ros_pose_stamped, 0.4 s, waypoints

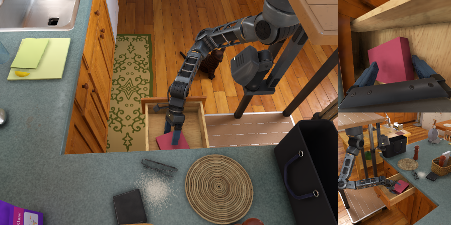R 680 218 791, 18 64 -74, 27 -76 -59, 94. Camera 745 677 1765, -6 -52 -85, -100 6 3
pose: {position: {x: 0.6799, y: 0.2180, z: 0.7910}, orientation: {x: -0.928, y: -0.098, z: -0.133, w: 0.333}}
gripper: {position: 0.0937}

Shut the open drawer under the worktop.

pose: {position: {x: 0.6835, y: 0.2085, z: 0.7912}, orientation: {x: -0.928, y: -0.098, z: -0.133, w: 0.332}}
gripper: {position: 0.0936}
